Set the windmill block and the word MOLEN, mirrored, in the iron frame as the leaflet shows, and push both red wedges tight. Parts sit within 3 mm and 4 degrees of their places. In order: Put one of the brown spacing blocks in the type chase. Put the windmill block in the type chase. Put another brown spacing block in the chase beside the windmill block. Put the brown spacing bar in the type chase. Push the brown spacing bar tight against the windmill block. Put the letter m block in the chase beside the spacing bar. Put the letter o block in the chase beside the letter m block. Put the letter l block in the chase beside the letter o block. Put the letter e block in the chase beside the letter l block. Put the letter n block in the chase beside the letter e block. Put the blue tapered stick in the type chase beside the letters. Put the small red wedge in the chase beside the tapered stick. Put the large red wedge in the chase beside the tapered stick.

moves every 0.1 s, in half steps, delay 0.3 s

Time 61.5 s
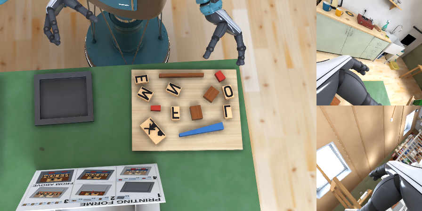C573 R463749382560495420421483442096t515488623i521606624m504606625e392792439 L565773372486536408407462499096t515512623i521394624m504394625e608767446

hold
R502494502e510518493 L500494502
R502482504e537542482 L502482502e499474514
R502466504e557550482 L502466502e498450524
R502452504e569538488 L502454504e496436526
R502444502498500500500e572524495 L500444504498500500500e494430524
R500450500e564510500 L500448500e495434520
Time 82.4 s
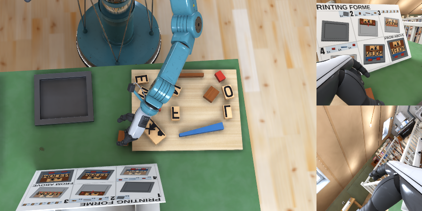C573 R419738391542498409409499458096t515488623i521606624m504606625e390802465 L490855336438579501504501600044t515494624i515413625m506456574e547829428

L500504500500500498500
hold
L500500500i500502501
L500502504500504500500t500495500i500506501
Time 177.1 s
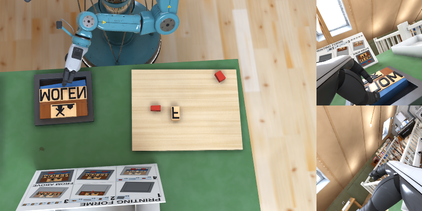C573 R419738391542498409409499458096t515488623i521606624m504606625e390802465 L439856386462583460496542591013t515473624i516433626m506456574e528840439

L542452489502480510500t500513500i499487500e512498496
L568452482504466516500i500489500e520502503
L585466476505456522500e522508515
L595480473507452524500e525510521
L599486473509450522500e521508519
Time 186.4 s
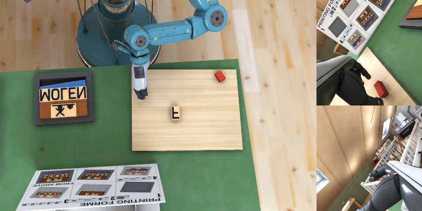C573 R419738391542498409409499458096t515488623i521606624m504606625e390802465 L509857378521598500500500600034t515487624i515420625m507456574e566821431

L500504498t500495500i500505500
L500508498500496498500
L500522500t500495500i500505500
L500534500t500496500i500505500
L502528500t500496500i500505500
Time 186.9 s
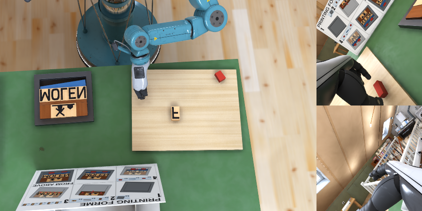C573 R419738391542498409409499458096t515488623i521606624m504606625e390802465 L509857378521598500500500600032t515486624i515421625m507456574e566821431

L500514500t500496500i500505500
Lt500496500i500505500
Lt500496500i500505500
Lt500498500i500502500
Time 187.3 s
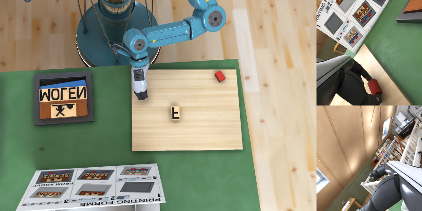C573 R419738391542498409409499458096t515488623i521606624m504606625e390802465 L509863378522598501498500600022t515479624i515428625m507456574e566823432

Lt500493498i501507498m500500498
Lt501488497i502512497m500500497
Lt501487497i502512497m500500497
L500496500t501487497i502512497m500500497
L502474500m500500497
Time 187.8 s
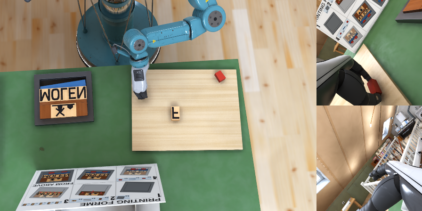C573 R419738391542498409409499458096t515488623i521606624m504606625e390802465 L509863378521598501498500600019t515478625i515430625m507456574e566823432

L498450500498502500500i501513497m500500497
L484440504492510500500m500500497
L466442509486522500500
L448454513478534499500m500500497
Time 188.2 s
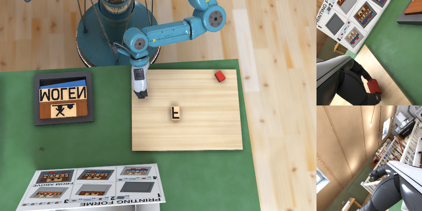C573 R419738391542498409409499458096t515488623i521606624m504606625e390802465 L509860378521598500498500600018t515477624i516431625m507456569e566822432

L434466516474542497500
L424478518476546497500m500500497
L418484518482550496500e484500486
L412490516490552494500e477498481
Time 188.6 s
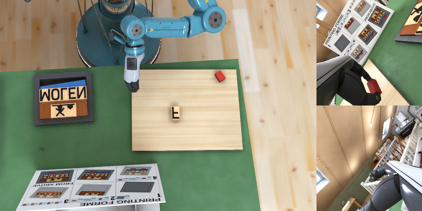C573 R419738391542498409409499458096t515488623i521606624m504606625e390802465 L501849380521597484517512598018t515477624i515431625m507456566e565821429

L410494516496554494500m500499499e469498479
L408498516498554492500e465498477
L408500516500554492500
L408504514502554492500
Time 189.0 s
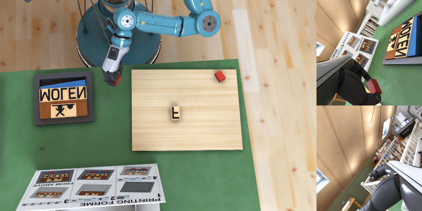C573 R419738391542498409409499458096t515488623i521606624m504606625e390802465 L483845383515593466552522583018t515477624i515431625m507456564e561821426

L408508514504554492500
L408512512510552490500
L412516512516550488500
L420522508520546487500
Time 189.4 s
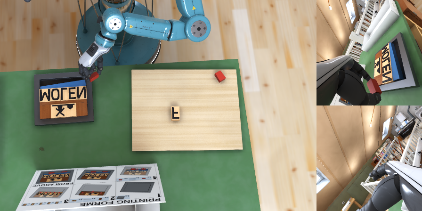C573 R419738391542498409409499458096t515488623i521606624m504606625e390802465 L463846386507592462581517555019t515477624i515431625m507455563e552821421

L432530508522538489500
L450538505520528493500
L468542503514518498500
L486530500
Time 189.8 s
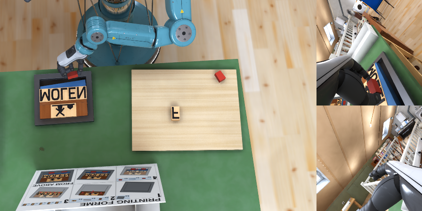C573 R419738391542498409409499458096t515488623i521606624m504606625e390802465 L445850389503596471597504525018t515477624i515431625m507455563e539818415

L496512500502502500500
hold
hold
L502508500
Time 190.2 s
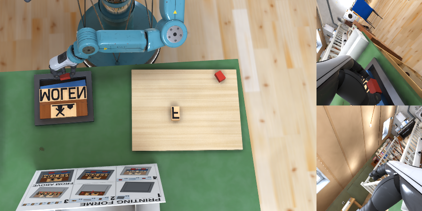C573 R419738391542498409409499458096t515488623i521606624m504606625e390802465 L439857389503598478599500514018t515477624i515431625m507455563e532817414

L502516498
L502524498498502500500
L500526500
L500528500500500500500
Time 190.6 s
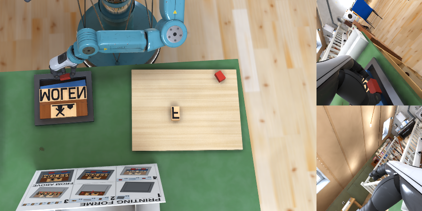C573 R419738391542498409409499458096t515488623i521606624m504606625e390802465 L439858389503598478599500514018t515477624i515431625m507455563e531818414

L500524500
L500518500
L500512500
hold
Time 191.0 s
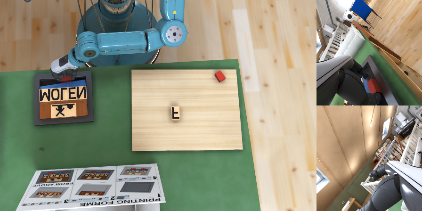C573 R419738391542498409409499458096t515488623i521606624m504606625e390802465 L439863389503597478599500513018t515477624i515431625m507455563e532819416

hold
hold
L512500502
L526500503
L530500503
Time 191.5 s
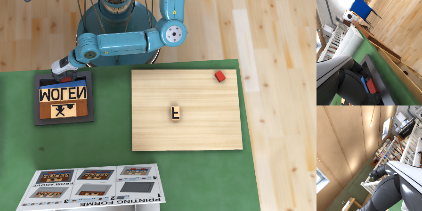C573 R419738391542498409409499458096t515488623i521606624m504606625e390802465 L439865389503597478599500513019t515477624i515431625m507455563e532820417

L526500503
L522500503
L518500504
L512500502
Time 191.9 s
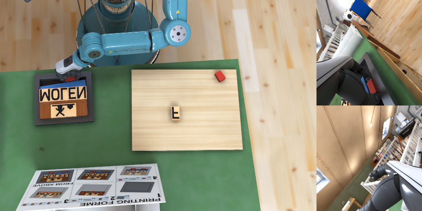C573 R419738391543498410409499457096t515488623i521606624m504606625e390802465 L443865390503597478599500513018t515477624i515431625m507455563e536820417

L508500502
hold
hold
hold
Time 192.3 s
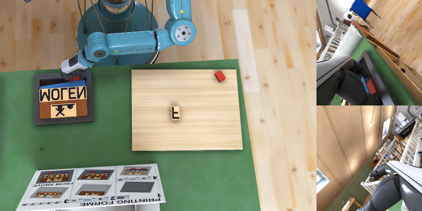C573 R419738391543498409409499458096t515488623i521606624m504606625e390802465 L447865390503597478599500513018t515476624i515431625m507455563e540820417

Lt501494499i501507499
Lt501500500i500501500
Lt500501500i500499500
Lt500502500i500499500
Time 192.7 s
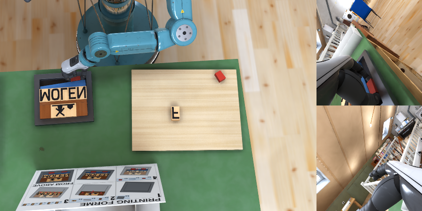C573 R419738391542498409409499458096t515488623i521606624m504606625e390802465 L447865390503597478599500513018t515476624i515431625m507455563e540820417

Lt500502500i500498500
L500494500t500503500i500497500
L500476500t500504500i500496500
L500460498t501504500
L500470498t501502500m500501504
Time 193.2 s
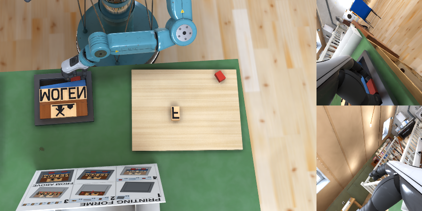C573 R419738391542498409409499458096t515488623i521606624m504606625e390802465 L447865390503597478599500513022t514479624i514428625m507455563e540820417

Lm500502507
L500498500m500502507
Lm499500506
L504496498500498502500t500502500i501497500m499499504
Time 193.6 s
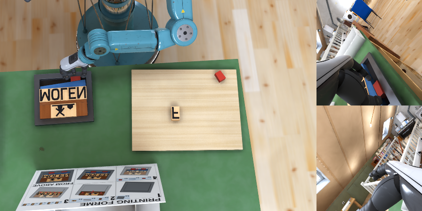C573 R419738391542498409409499458096t515488623i521606624m504606625e390802465 L447860390503597478599500513028t515483624i514425626m507455564e540818416

L522478487494492508500t500504501i501495500m500499503
L545460473488484518500m500500502
L569460462483478528500t500503500e595490523
L585470454479472535500e609492543
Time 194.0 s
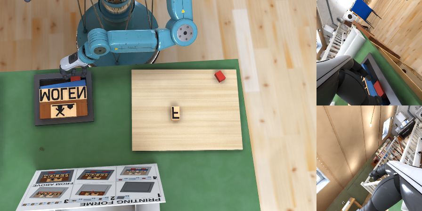C573 R419738391542498409409499458096t515488623i521606624m504606625e390802465 L447859390502597478599501514028t515483624i515424626m506457572e541818416

L595480453477468537500e608498561
L601484455477464535500e600502573
L607488459479462533500
L611490461481460531500
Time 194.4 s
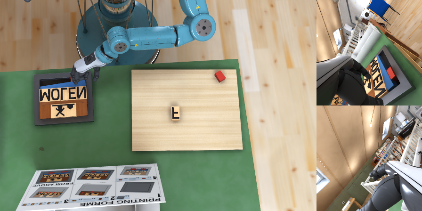C573 R419738391543498410410499457096t515488623i521606624m504606625e390802465 L460851382489593466594521528034t515487624i515420625m506457574e558817421

L615494467487458526500
L619494471493454520500
L621496477498452514500
L622498485500450512500
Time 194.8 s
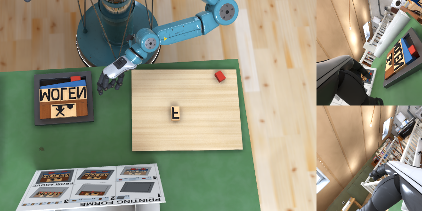C573 R419738391543498410410499457096t515488623i521606624m504606625e390802465 L482847373479583448575548546034t515487624i515420625m506457574e577817438

L622500495502450512500
L622500503502450512500
L622502513502448510500
L623506521504448508500e496516580
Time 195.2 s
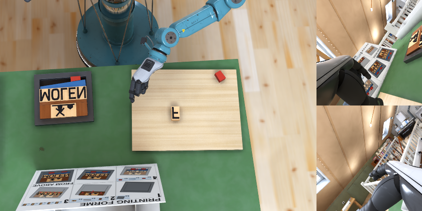C573 R419738391543498410410499457096t515488623i521606624m504606625e390802465 L508846368487579440550557565034t515487624i515420625m506457574e585820455

L619508529510448506500e500506564
L613508533516448502500e501498546
L603508535526450497500
L595510535532452493500
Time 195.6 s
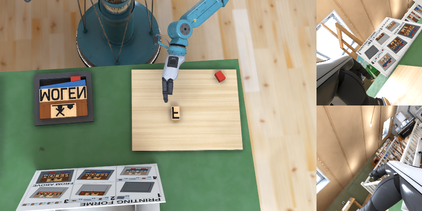C573 R419738391543498410410499457096t515488623i521606624m504606625e390802465 L534846370502580440519559579034t515487624i515420625m506457574e586823473

L585512536538456491500
L577514536540458491500
L569516536542460491500
L565518536544462491500e507490458
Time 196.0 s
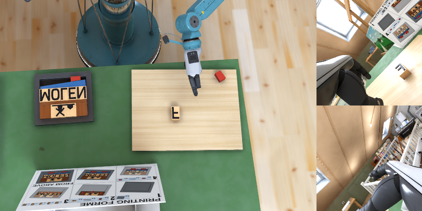C573 R419738391543498409409499458096t515488623i521606624m504606625e390802465 L556847378522588458489545589034t515487624i515420625m506457574e588821478

L561520536542466493500e507486460
L553524533538468495500
L541532527532476495500
L529536519524484495500
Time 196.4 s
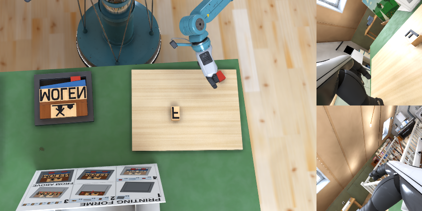C573 R419738391542498409409499458096t515488623i521606624m504606625e390802465 L572850386534594492465520592034t515487624i515420625m506457574e589819472

L514524510512490498500
L504510504
hold
hold
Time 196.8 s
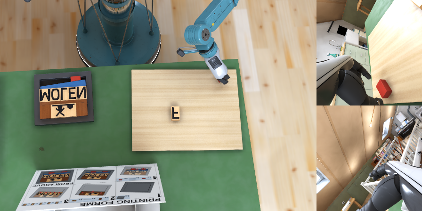C573 R419738391542498409409499458096t515488623i521606624m504606625e390802465 L581856393536591520450501586034t515487624i515420625m506457574e589818467

L500502498t501494500i500505500
L498508496
L498522496t500495500i499505500
L500534498t500496500i500505500
L500528500t500496500i500505500
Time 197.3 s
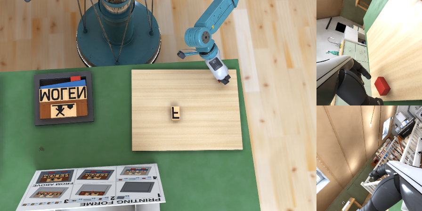C573 R419738391542498409409499458096t515488623i521606624m504606625e390802465 L582857394536591522448500585033t515486624i515421626m506457574e589818467

L500514500i500506500
Lt500496500i500506500
Lt500496500i500506500
Lt500499499i500503499
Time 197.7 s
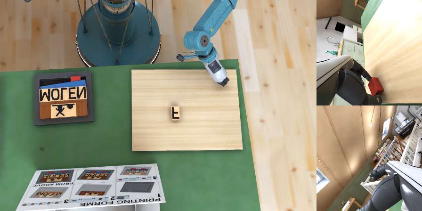C573 R419738391542498409409499458096t515488623i521606624m504606625e390802465 L581863393536591522448500585023t515480624i515427626m506457574e588820467

Lt500494499i501507498m500500498
Lt501488498i502512497m500500497
Lt501486497i502512497m500500497
L500496500t501486497i501513497m500500497
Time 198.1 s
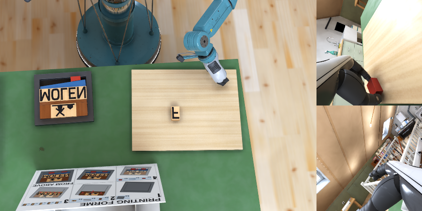C573 R419738391542498409409499458096t515488623i521606624m504606625e390802465 L581863393536591522448500585020t515479624i515431626m506457574e588820467

L500476500m500500497
L496452500m500500497
L474442493494510498500m500500497e510484486
L446442483486524494500e510484484
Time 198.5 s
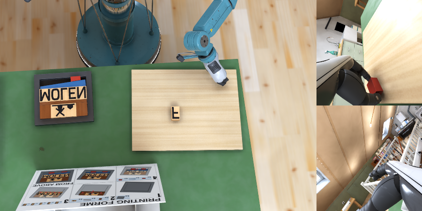C573 R419738391542498409409499458096t515488623i521606624m504606625e390802465 L581863393536591522448500585018t516477624i516432625m506457571e588820467

L413456478478536493500m500500497e503490480
L391468475474544493500e497496474
L381478475474548495500m500500497e493500470
L377484475476550495500
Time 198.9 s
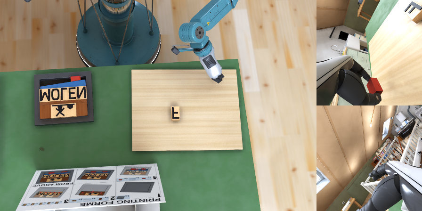C573 R419738391542498409409499458096t515488623i521606624m504606625e390802465 L574851390541591511459508591018t516477624i515432625m506456567e589817465

L375490477480550497500
L375492477484550498500m500499499
L373492481490550500500
L374494483494548500500
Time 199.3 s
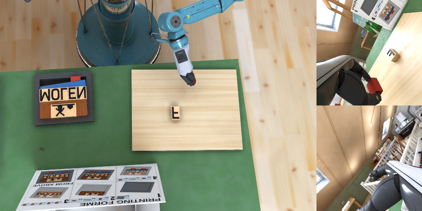C573 R419738391542498409409499458096t515488623i521606624m504606625e390802465 L548846384543588479493526596018t516477624i515432625m506456564e588817458

L372498485498548498500
L372498489500548496500
L372500493500546496500e441522456
L372502495500546496500
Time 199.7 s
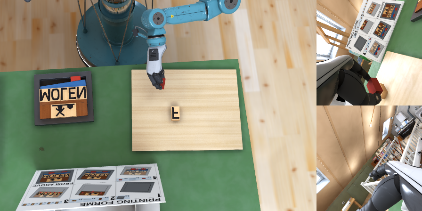C573 R419738391542498409409499458096t515488623i521606624m504606625e390802465 L521844379533585460527533591019t516477624i515432625m506456563e580823450

L370502499500548496500
L370504503500548494500
L370506507502546492500
L370506509504544490500
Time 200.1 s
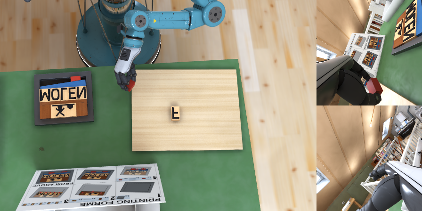C573 R419738391542498409409499458096t515488623i521606624m504606625e390802465 L493844378522584450557531576019t516477624i515432625m506456563e567829441

L370508511506544488500
L370510515510542486500
L372514517514542484500
L373516521516542482500
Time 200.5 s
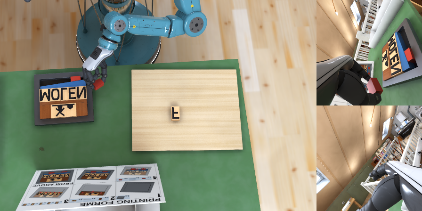C573 R419738391542498409409499458096t515488623i521606624m504606625e390802465 L466845379511584446580525554019t516477624i515432625m506456563e551832432

L381520523516538484500
L395526523516534486500
L420536518512526490500
L448540511508518494500
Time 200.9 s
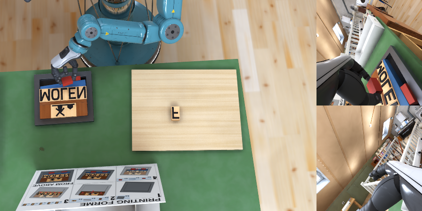C573 R419738391542498409409499458096t515488623i521606624m504606625e390802465 L439849383507587452595509530019t516477624i515432625m506456563e530829424

L474528507506508498500
hold
hold
hold
